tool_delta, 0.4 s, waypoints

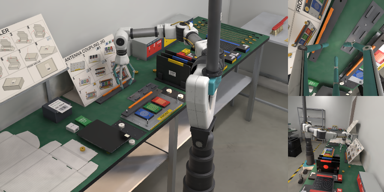R -127 1300 2099, 2 100 -2, 79 -3 -62, 59, tips 0 -36 199, 31 18 200, -31 18 200. Base. Camera 1368, 0 55 84, 100 0 0

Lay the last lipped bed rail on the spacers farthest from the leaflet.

R508444508503500500501t500500500i500500500m500500500 B500500500
